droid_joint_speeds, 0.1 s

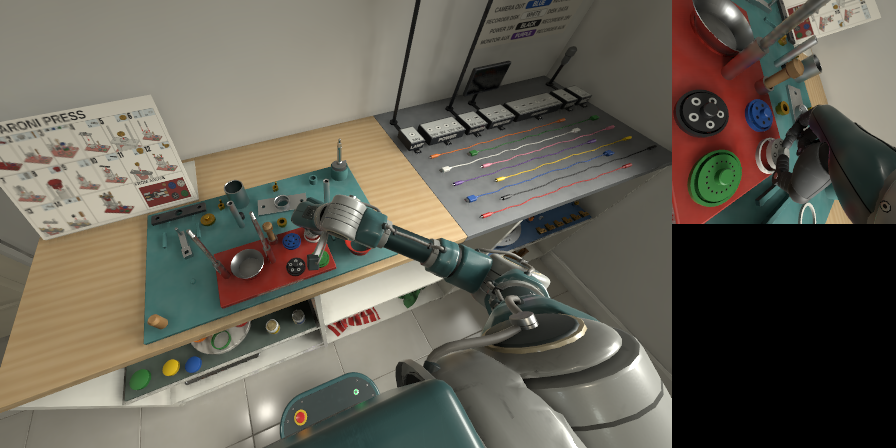R joints 21 41 -42 117 22 -64 6, 503 -106 50, 24 -20 -95, 76 65 6, 2, tips 17 34 106, 18 58 108, 7 45 63, -10 43 56, -22 41 51. Torso joints 729. Base. Camera 120 -29 639, 53 -20 -83, -36 -93 0

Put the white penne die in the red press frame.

[-0.03, -0.01, -0.01, -0.05, -0.03, 0.06, -0.01, 1.00, 0.000, 0.000, 0.000, 0.000, 0.000, 0.000, 0.000, 0.000, 0.000, 0.000, 0.000, 0.000, 0.000, 0.000, 0.000, 0.000, 0.000, 0.000, 0.00]
